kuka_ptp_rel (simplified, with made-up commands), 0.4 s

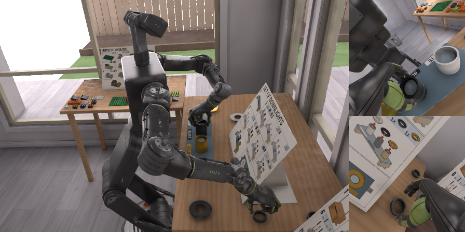R joints 81 103 -113 108 57 -26 36, 343 -529 869, -1 0 -100, 98 -18 -1, 58, tips 15 10 124, 24 83 125, 6 83 125, -10 40 66, -21 39 60. L joints 79 5 -93 98 114 -100 -108, 266 -14 945, 0 0 -100, 91 -40 0, 52, tips 15 -12 124, 24 -81 126, 5 -78 125, -9 -41 58, -21 -40 53. Torso joints 462. Base. Camera -52 -1200 1752, 13 84 -52, 98 -21 -8

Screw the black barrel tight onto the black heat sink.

R: PTP_REL {A1 0.02, A2 -0.20, A3 -0.34, A4 -0.16, A5 -0.45, A6 0.25, A7 0.47}
R: GRIP(58.1)
L: PTP_REL {A1 -1.45, A2 12.15, A3 1.66, A4 7.07, A5 0.50, A6 19.24, A7 27.67}
L: GRIP(64.2)
L: SET_thumb({thumb_x -0.1, thumb_y 4.4, thumb_z 0.2})
L: SET_index({index_x 0.1, index_y -4.2, index_z 0.1})
L: SET_middle({middle_x 0.9, middle_y -8.6, middle_z 0.3})
L: SET_ring({ring_x 0.0, ring_y -0.1, ring_z 1.8})
L: SET_little({little_x -0.1, little_y -0.2, little_z 1.7})
SET_torso({t1 1.8})
